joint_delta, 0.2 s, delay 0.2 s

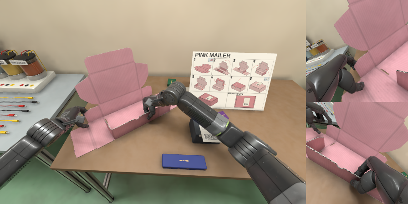R joints 55 18 -54 89 51 -68 21, 515 30 46, -10 18 -98, 80 60 2, 0, tips 18 27 123, 21 39 121, 5 38 120, -10 43 56, -22 42 51. L joints 9 55 -16 118 20 -56 62, 489 328 39, 36 -16 -92, -91 -30 -30, 47, tips 15 -16 125, 23 -78 125, 6 -78 126, -10 -40 66, -21 -39 60. Torso joints 307. Base. Head 0 42. Camera 86 1 543, 72 0 -69, 0 -100 0

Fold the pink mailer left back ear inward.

R487499493491489514497500t501536485i496490494m499491494r500500501l500500500 L581447425590452280500499t500500500i501501501m500500500r500500500l500500500 B500500500
